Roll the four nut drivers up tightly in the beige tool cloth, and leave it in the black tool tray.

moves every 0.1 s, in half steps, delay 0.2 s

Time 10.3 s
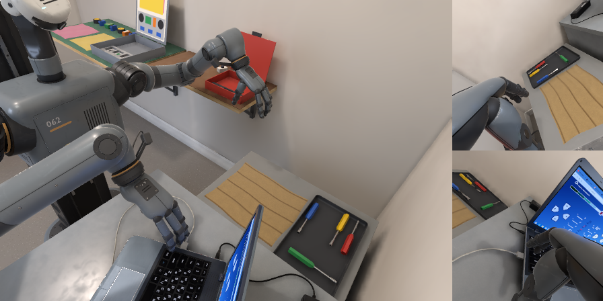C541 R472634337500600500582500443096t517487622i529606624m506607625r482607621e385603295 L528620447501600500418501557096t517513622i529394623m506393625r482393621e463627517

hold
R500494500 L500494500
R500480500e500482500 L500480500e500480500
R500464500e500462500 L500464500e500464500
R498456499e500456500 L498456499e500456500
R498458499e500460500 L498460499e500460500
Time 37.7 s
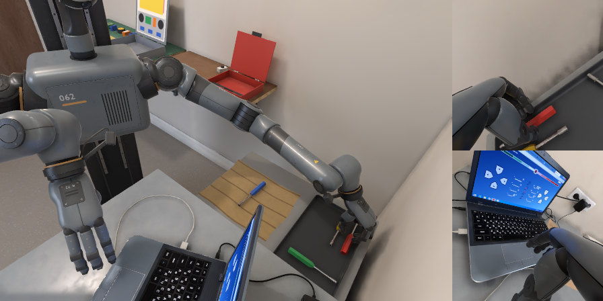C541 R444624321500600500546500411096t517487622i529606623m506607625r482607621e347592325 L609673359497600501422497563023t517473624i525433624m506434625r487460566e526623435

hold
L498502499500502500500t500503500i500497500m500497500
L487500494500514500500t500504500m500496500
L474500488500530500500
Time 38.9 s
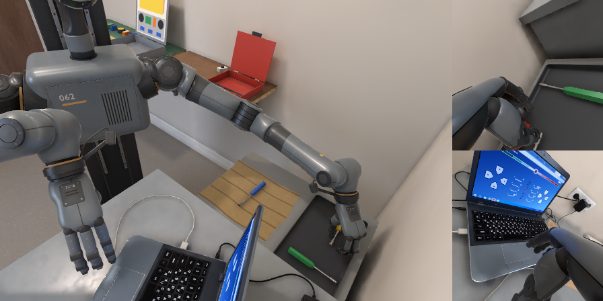C541 R444624321500600500546500411096t517487622i529606623m506607625r482607621e347592325 L592674352500600501481499598030t517477624i526430624m506430625r487460566e526623437

L450498479499560502500
L448498478499558502500
L448500480499558502500
L451500481502556501500
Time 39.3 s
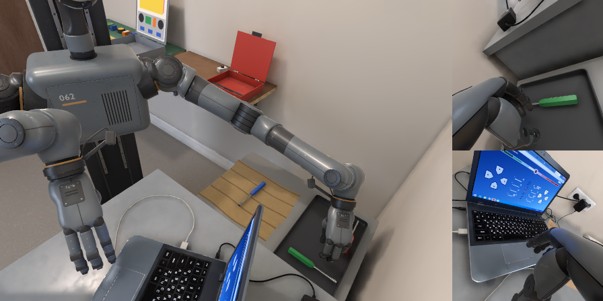C541 R444624321500600500546500411096t517487622i529606623m506607625r482607621e347592325 L581674347501600501526499596030t517477624i526430624m506430625r487460566e525621428

L461498484502546501500
L472498489500532500500
L485498495500518500500
hold
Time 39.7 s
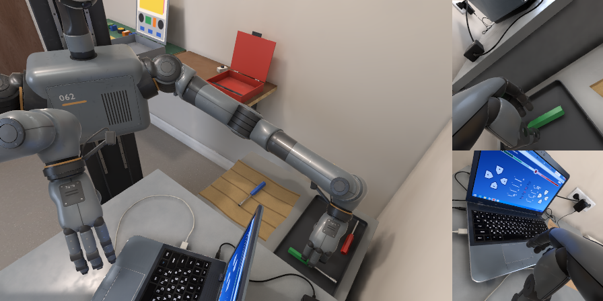C541 R444624321500600500546500411096t517487622i529606623m506607625r482607621e347592325 L572674344501600501560499580030t517477624i526430624m506430625r487460566e523617418

L500500500
hold
L500502500
L498516501
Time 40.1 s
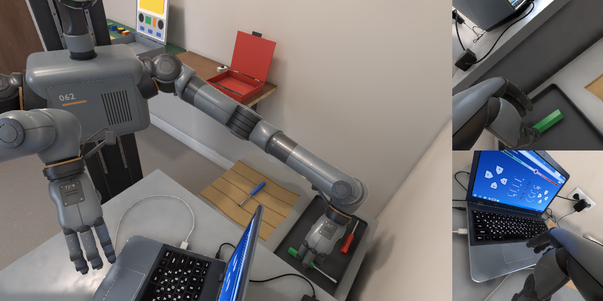C541 R444624321500600500546500411096t517487622i529606623m506607625r482607621e347592325 L570674343501600501564499577030t517477624i526430624m506430625r487460566e523616417

L496532501
L496538501
L496532501
L498526501
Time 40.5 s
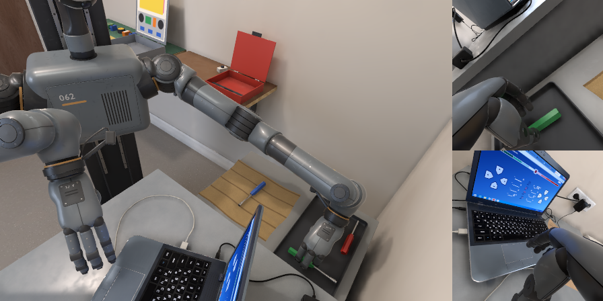C541 R444624322500600500546500411096t517487622i529606623m506607625r482607621e347592325 L570677343501600501564499577030t517477624i526430624m506430625r487460566e522617416

L500522500
L500514500
hold
Li500500501
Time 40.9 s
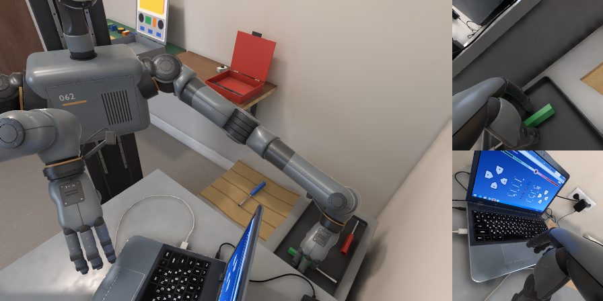C541 R444623322500600500546500411096t517487622i529606623m506607625r482607621e347592325 L569683343501600501564499577030t517477624i526430624m506430624r487460566e520617412

hold
Lt500496500i500501501m500502501
Lt500494500i500505500m500505500
hold
Lt500495500i499506500m500506500
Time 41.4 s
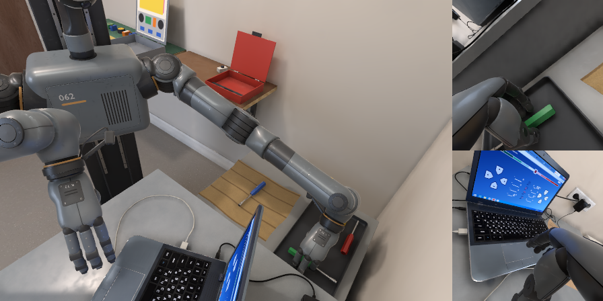C541 R444623322500600500546500411096t517487622i529606623m506607625r482607621e347592325 L569683343501600500564499577028t517476624i525432625m506431625r487460566e520617412

Lt500494500m500505500
Lt500494499i499507499m500505500
Lt500497500i499508500m500506500
Lt500500499i499508499m500500499
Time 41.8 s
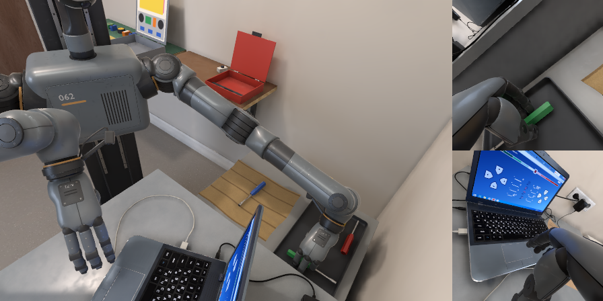C541 R444623322500600500546500411096t517487622i529606623m506607625r482607621e347592325 L569683343501600500564499577018t517470624i525434625m506437625r487460566e520617412

Li499509499m500500499
Li499511498
Lt500496499i499507498m500503499
Lt500490498i499509497m500505499r500500499
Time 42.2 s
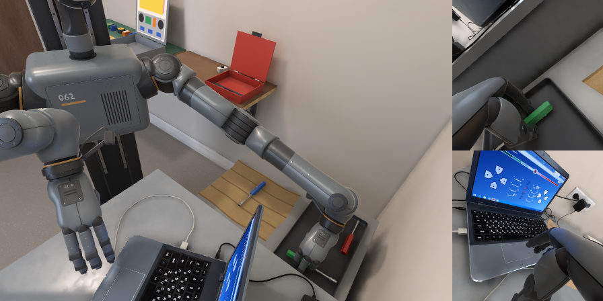C541 R444623322500600500546500411096t517487622i529606623m506607625r482607621e347592325 L569683342500600500564500577018t517471623i525437626m506438624r487460566e520617412

Lt501486497i499511496m500507498r500500497
Lt501486496i499512496
L505508506r500500497
L505488506r500500497
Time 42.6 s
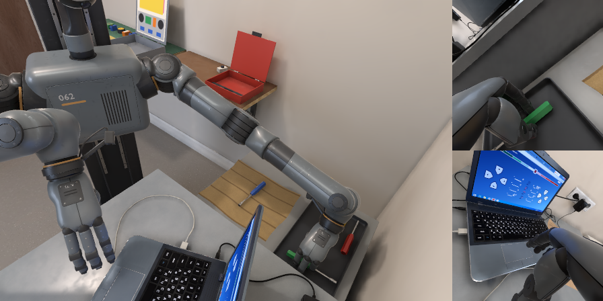C541 R444623322500600500546500411096t517487622i529606623m506607625r482607621e347592325 L569683343500600500564500577014t517469623i525437626m506439624r487460564e520617412

L505468506502498501500m500507497
L497454510502492501500t502487497i499510497r500500497e523514563
L488456519502486499500
L477474535504472499500r500500497
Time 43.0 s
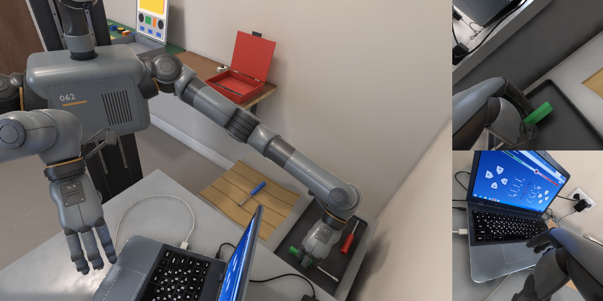C541 R444624321500600500546500411096t517487622i529606623m506607625r482607621e347592325 L570678344500600501563499578014t516469623i525439625m506439624r487460561e521618416

L471490541506458502500
L466498548508452502500
R498500499 L465500552508450502500t503485496i499508497r500499499
L465502554508450502500
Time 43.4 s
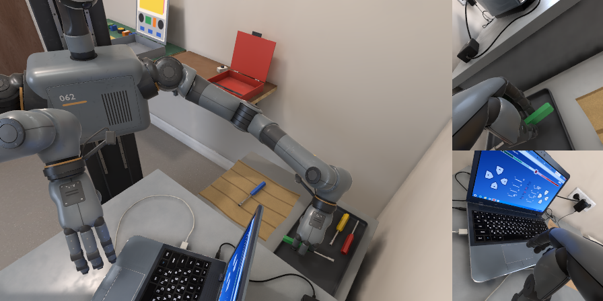C541 R444624322500600500546500411096t517487622i529606623m506607625r482607621e347592325 L564674353500600507538494592014t516470624i525439625m506440624r487460558e526626445

R500500500 L465502554506450502500
L465502554508450502500r500499499
L465502552508450502500
L465502552508450502500
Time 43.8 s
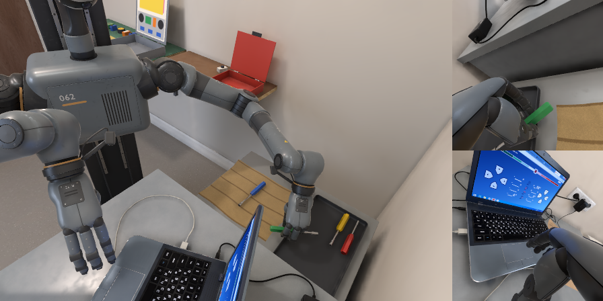C541 R444624321500600500546500411096t517487622i529606623m506607625r482607621e347592325 L556674365496599511500489599014t517470624i525439625m506440624r487459557e524625466

L463502552508452502500
L465502552508452500500
L465502554510450501500
L467502555510450503500
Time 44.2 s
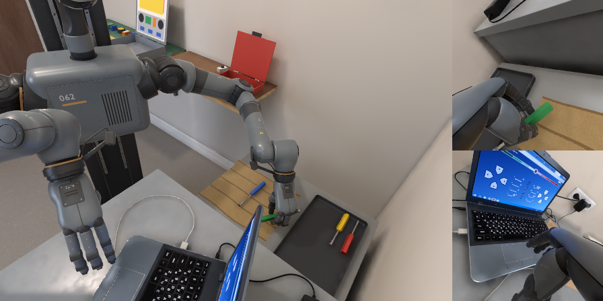C541 R444624321500600500546500411096t517487622i529606623m506607625r482607621e347592325 L549675375491599513469485594014t517470624i525439625m506440624r487458557e521623477

L467504553508450502500
L468508549508452500500
L470512543508456500500
L470524537506472502500
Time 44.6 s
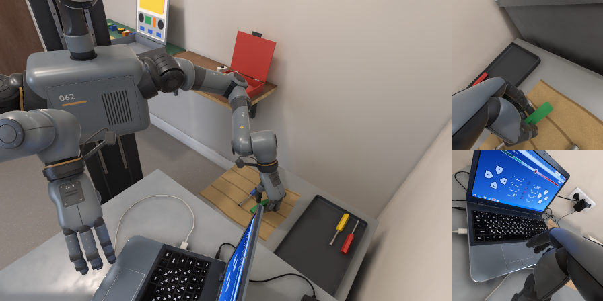C541 R444624321500600500546500411096t517487622i529606623m506607625r482607621e347592325 L541676389484598514433479571014t517470624i525439625m506440624r487458557e515623490

L472534531504488501500
L482534519
L491526508502500501500
R500500500 L498516501
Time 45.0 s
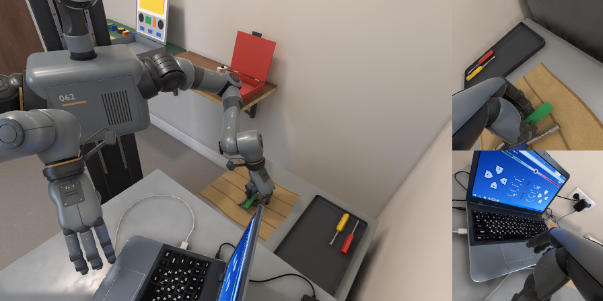C541 R444624321500600500546500411096t517487622i529606623m506607625r482607621e347592325 L535681395482597514424477561014t517470624i525439625m506440624r487458557e511625494

hold
Lt501485496i499510497m500506498r500499500
hold
hold
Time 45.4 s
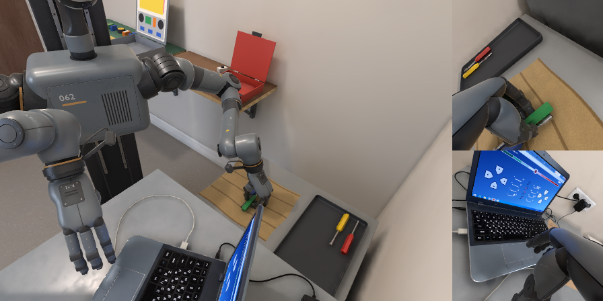C541 R444624321500600500546500411096t517487622i529606623m506607625r482607621e347592325 L535684395482597515424477561014t516470624i525439625m506440624r487458557e510626494

L499498502
L499496502t502489497i499506498m500504498r500501502
L500488500t502496499i500500499m500499500r500502506
L502478499t501501499i500495499m500495500r500501506
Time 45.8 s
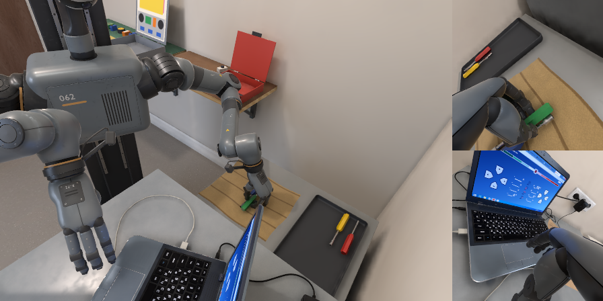C541 R444624321500600500546500411096t517487622i529606623m506607625r482607621e347592325 L535683396482597515424476561014t516470624i525439625m506440624r486457557e510626494

L516464495498500499500t501502499i500495499m500494500r500501506
L536454490t500503500i500496500m500495500r500501505
L565468484497500497500i500498500m500498500r500501504
L588488479496502493500t500501500
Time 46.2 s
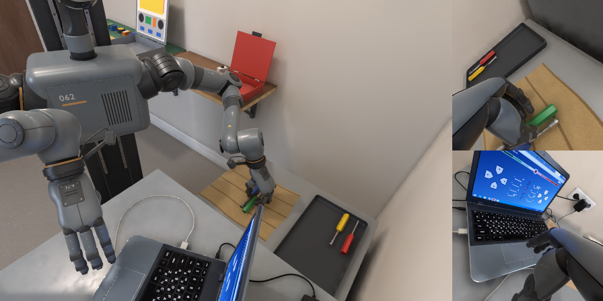C541 R444624321500600500546500411096t517487622i529606623m506607625r482607621e347592325 L537677395482597514424477561020t517471623i525435624m506435624r487459564e511625494

L597498477494502492500
L599498476494502492500
L599498476494502492500
L601498476494502492500
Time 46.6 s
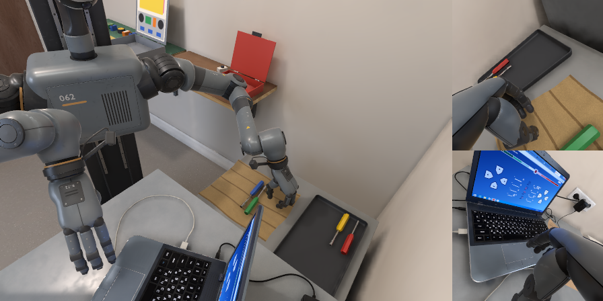C541 R444624321500600500546500411096t517487622i529606623m506607625r482607621e347592325 L556674390486598511424482563023t517473623i525434624m506434624r487460567e515624488

L599500476494500494500
L599500476494500492500
L599500476494502492500
L597500475494502492500
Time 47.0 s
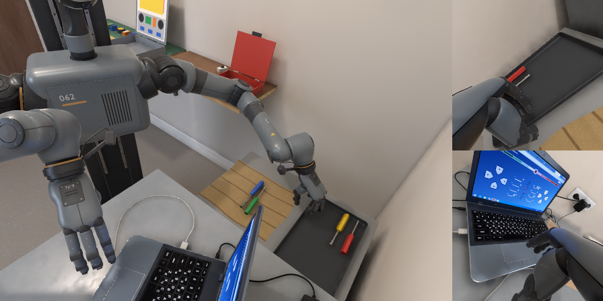C541 R444624321500600500546500411096t517487622i529606623m506607625r482607621e347592325 L579674384490599507424488564023t517473623i525434624m506434624r487460567e521624478

L597500475492502491500
L593500476493502489500
L577500482
L555500485497500495500
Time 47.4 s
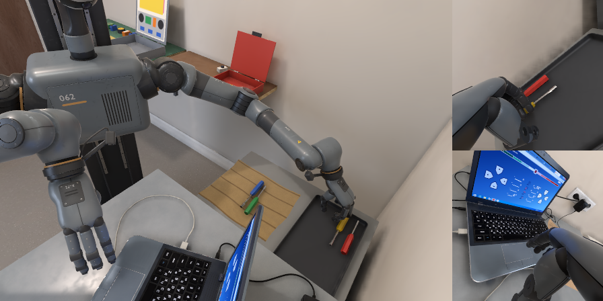C541 R444624321500600500546500411096t517487622i529606623m506607625r482607621e347592325 L600674378495600503425495566023t517473623i525434624m506434624r487460567e525625464

L528500492497500495500
L509500497
hold
hold
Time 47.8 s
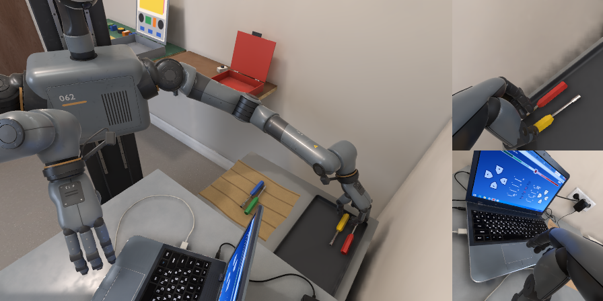C541 R444624321500600500546500411096t517487622i529606623m506607625r482607621e347592325 L611673376499600501425499566023t517473623i525434624m506434624r487460567e527624453

L501520498t500504500i500496500m500496500
L503536497
L503538497500502500500m500497500
L502530499
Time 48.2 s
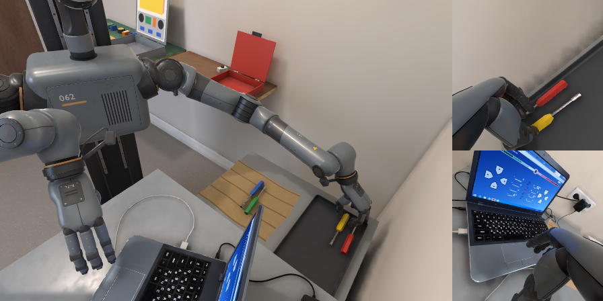C541 R444624321500600500546500411096t517487622i529606623m506607625r482607621e347592325 L611677375499600501425499566028t517475623i526431624m506431624r487460567e526626451

L500526500
L500522500
L500514500
hold
